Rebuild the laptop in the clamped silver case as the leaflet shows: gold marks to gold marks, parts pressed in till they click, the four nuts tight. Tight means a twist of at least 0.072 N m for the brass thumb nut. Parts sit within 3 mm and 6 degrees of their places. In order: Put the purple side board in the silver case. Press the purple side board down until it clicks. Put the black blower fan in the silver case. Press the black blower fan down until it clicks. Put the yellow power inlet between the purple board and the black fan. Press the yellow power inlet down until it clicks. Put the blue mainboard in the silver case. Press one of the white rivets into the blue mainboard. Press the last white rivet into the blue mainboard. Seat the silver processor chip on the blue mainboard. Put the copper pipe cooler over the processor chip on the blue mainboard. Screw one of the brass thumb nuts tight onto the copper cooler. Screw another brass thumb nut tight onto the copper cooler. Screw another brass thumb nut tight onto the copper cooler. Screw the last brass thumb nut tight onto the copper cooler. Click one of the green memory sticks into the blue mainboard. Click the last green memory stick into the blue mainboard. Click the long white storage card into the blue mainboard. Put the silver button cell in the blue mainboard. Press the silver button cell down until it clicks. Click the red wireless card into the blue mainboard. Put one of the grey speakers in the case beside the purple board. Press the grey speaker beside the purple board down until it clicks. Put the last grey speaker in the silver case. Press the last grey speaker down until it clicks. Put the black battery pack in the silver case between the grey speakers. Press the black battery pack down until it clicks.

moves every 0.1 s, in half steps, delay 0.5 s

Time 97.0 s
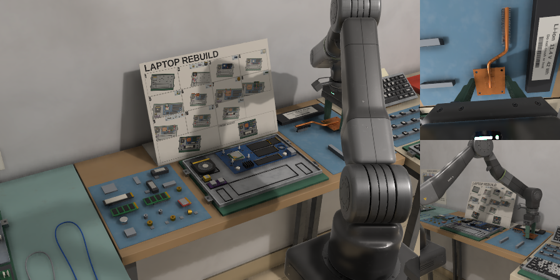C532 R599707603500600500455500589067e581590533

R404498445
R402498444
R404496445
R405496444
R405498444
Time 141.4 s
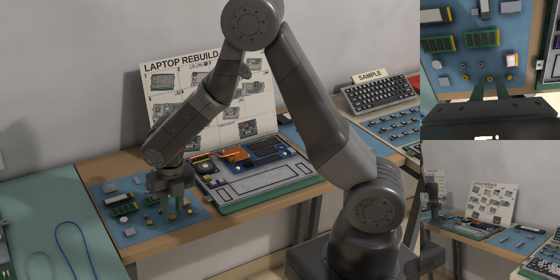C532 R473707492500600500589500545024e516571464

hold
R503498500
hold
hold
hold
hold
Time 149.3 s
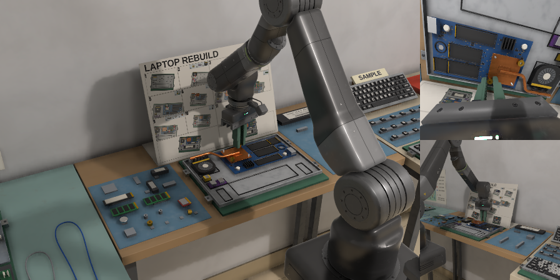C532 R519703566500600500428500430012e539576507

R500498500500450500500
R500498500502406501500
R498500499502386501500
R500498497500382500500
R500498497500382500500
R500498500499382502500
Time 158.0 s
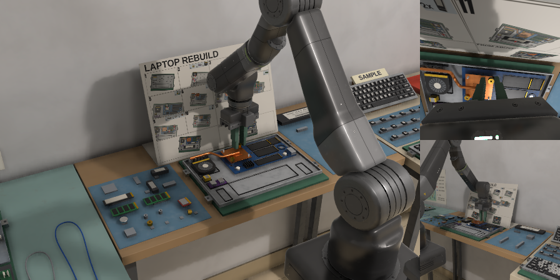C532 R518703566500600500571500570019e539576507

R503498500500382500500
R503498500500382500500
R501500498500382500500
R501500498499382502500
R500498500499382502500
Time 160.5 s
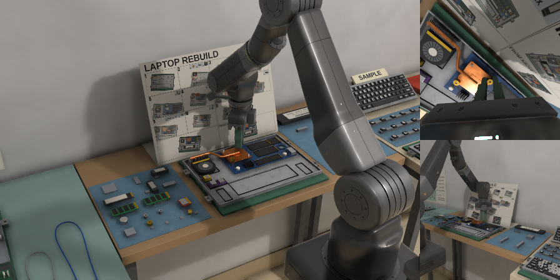C532 R519703566500600501536499593012e539576507

R497498498499612502500
R497498498500612500500
R497498498500612500500
R497498498499612502500
R497498498500612503500
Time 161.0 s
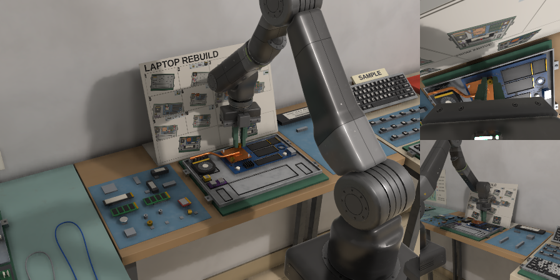C532 R519703566500600500599500514012e539576507

R498498499502612501500
R498498499500610500500
R498498499500610500500
R498498499502612501500
R498498499502612501500
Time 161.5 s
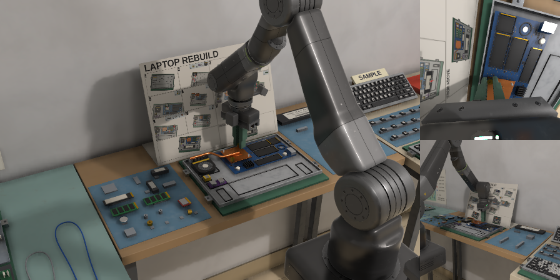C532 R519703566501600500569500428012e539576507

R500498500502588501500
R500498500502542501500
hold
R500498500500500500500
hold
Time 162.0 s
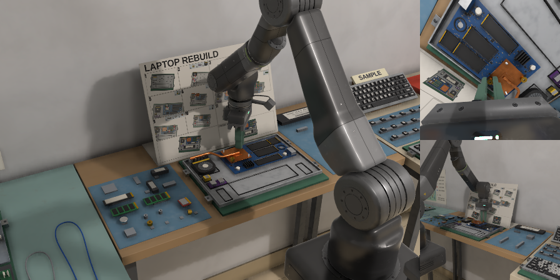C532 R519703566500600500462500408012e539576507

hold
R500498500502500501510
R500498500502500501507
hold
hold
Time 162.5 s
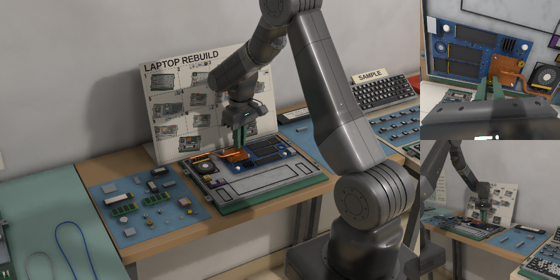C532 R519703566500600500429500430012e539576507

hold
hold
R501500498500474500500
R500500500500426500500
R498498499500392500500
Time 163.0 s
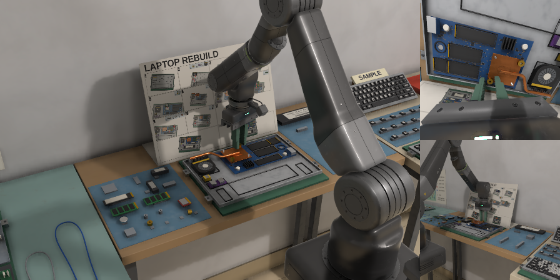C532 R519703566500600500429500430019e539576507

R500498497500384500500
R500498497500382500500
R501500498500382500500
R501500498500382500500
R500498497500382500500
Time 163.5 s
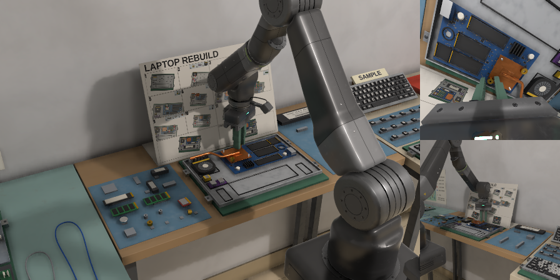C532 R519703567500600500458500409019e539576507

R500498497500382500500
R501498498500382500500
R501498498500382500500
R501498498500382500500
R501500496500382500500
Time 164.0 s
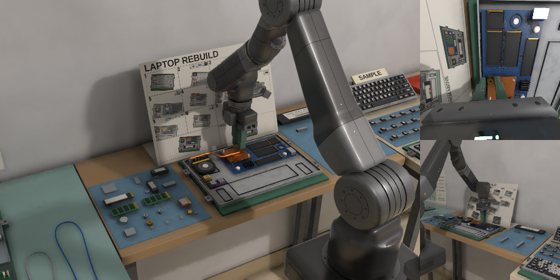C532 R518703566500600500563500422019e539576507

R502500497500382500500
R502498497500382500500
R501498498500382500500
R501498498500382500500
R503498500500382500500
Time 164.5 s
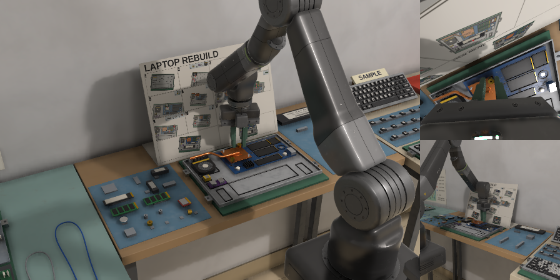C532 R518703566500600500598500522019e539576507

R503498500500382500500
R503500500500382500500
R503500500502382501500
R503498500502382501500
R501498498500382500500
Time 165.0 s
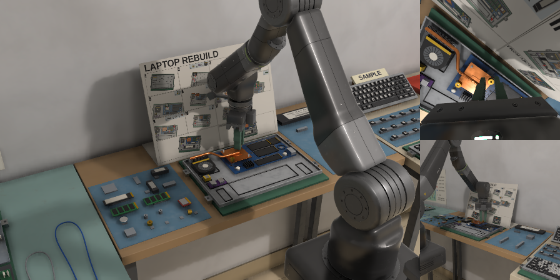C532 R518703566500600500523500597019e539576507

R500498500500382500500
R500498500500382500500
R503498500500382500500
R501500498500402500481
R500500500500436500500
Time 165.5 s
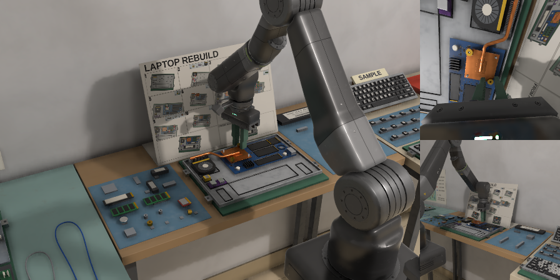C532 R519703566500600500423500564019e539576507

R500498500500492500500
R501498498502558501500
R501498498502598501500
R502498497500610500500
R502498497500612500500
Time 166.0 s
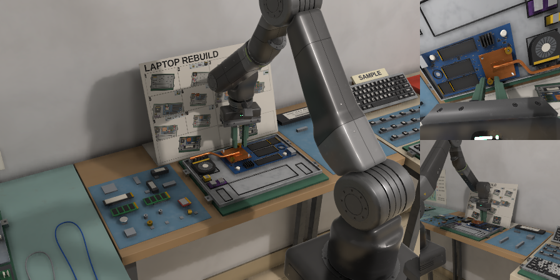C532 R519703566500600500403500475019e539576507

R501498496500612500500
R501498496500612500500
R501498496499612502500
R501498496499612502500
R501498496498612499500
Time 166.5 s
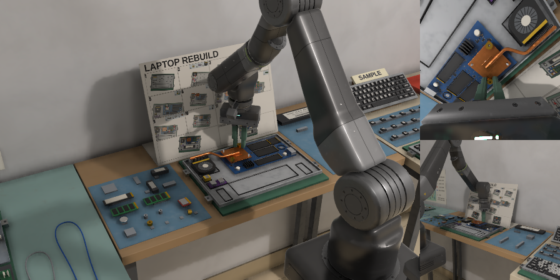C532 R519703566500600500406500535012e539576507

R499498494498612499500
R499498494499612502500
R498498496499612502500
R498498496499612502500
R498498496500612500500
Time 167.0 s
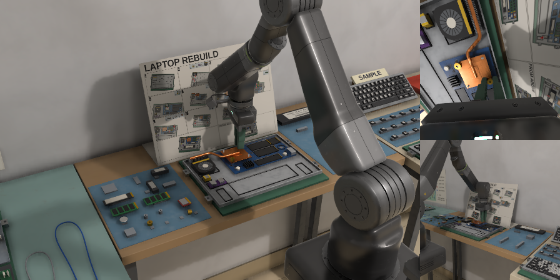C532 R519703566500600500484500599012e539576507

R498498496499612502500
R498498496499612502500
R497498498499612502500
R497498498499612502500
R497498498499612502500
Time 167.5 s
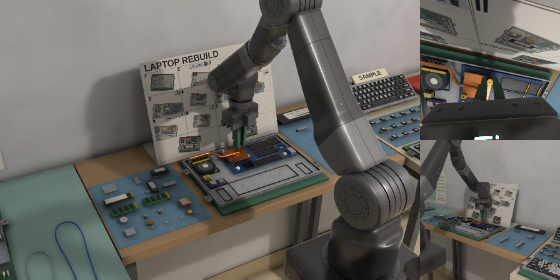C532 R519703566500600500578500562012e539576507

R497498498499612502500
R497498500500612500500
R497498500500612500500
R500498500502612501500
R500498500502612501500
